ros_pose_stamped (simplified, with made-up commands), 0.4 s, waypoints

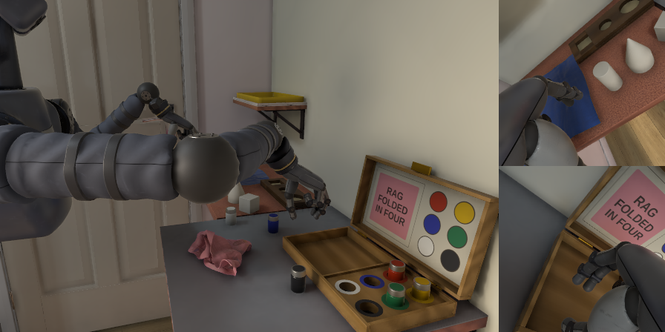R 662 -80 884, 0 0 -100, 100 -6 0, 39, tips 15 19 124, 24 74 125, 6 74 126, -10 40 66, -21 39 59. L 431 430 950, 0 0 -100, -100 0 0, 96, tips 15 12 123, 23 -106 124, 6 -106 125, -10 -40 67, -21 -39 60. Base. Camera 307 -790 1216, 28 92 -26, 96 -29 0
right_pose: {position: {x: 0.6616, y: -0.0800, z: 0.8838}, orientation: {x: 0.729, y: 0.684, z: 0.002, w: 0.000}}
right_gripper: {position: 0.0395}
right_thumb: {thumb_x: 0.0152, thumb_y: 0.0194, thumb_z: 0.1241}
right_index: {index_x: 0.0241, index_y: 0.0737, index_z: 0.1255}
right_middle: {middle_x: 0.0060, middle_y: 0.0740, middle_z: 0.1256}
right_ring: {ring_x: -0.0097, ring_y: 0.0403, ring_z: 0.0660}
right_little: {little_x: -0.0210, little_y: 0.0393, little_z: 0.0595}
left_pose: {position: {x: 0.4309, y: 0.4303, z: 0.9498}, orientation: {x: 0.707, y: -0.707, z: 0.000, w: 0.000}}
left_gripper: {position: 0.0960}
left_thumb: {thumb_x: 0.0151, thumb_y: 0.0123, thumb_z: 0.1230}
left_index: {index_x: 0.0232, index_y: -0.1055, index_z: 0.1243}
left_middle: {middle_x: 0.0059, middle_y: -0.1062, middle_z: 0.1253}
left_ring: {ring_x: -0.0097, ring_y: -0.0397, ring_z: 0.0665}
left_little: {little_x: -0.0210, little_y: -0.0390, little_z: 0.0599}
base: {forward: 0.0000, left: 0.0000, turn_left: 0.000}

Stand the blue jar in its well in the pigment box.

right_pose: {position: {x: 0.6328, y: 0.0348, z: 0.8716}, orientation: {x: 0.635, y: 0.773, z: 0.000, w: 0.001}}
right_thumb: {thumb_x: 0.0158, thumb_y: 0.0199, thumb_z: 0.1241}
right_ring: {ring_x: -0.0098, ring_y: 0.0403, ring_z: 0.0662}
right_little: {little_x: -0.0216, little_y: 0.0393, little_z: 0.0598}
left_pose: {position: {x: 0.4310, y: 0.4305, z: 0.9496}, orientation: {x: 0.707, y: -0.707, z: 0.000, w: 0.000}}
left_thumb: {thumb_x: 0.0150, thumb_y: 0.0120, thumb_z: 0.1231}
left_index: {index_x: 0.0231, index_y: -0.1057, index_z: 0.1242}
left_middle: {middle_x: 0.0060, middle_y: -0.1062, middle_z: 0.1253}
left_ring: {ring_x: -0.0098, ring_y: -0.0397, ring_z: 0.0663}
left_little: {little_x: -0.0214, little_y: -0.0391, little_z: 0.0601}
base: {forward: 0.0001, left: 0.0000, turn_left: 0.000}
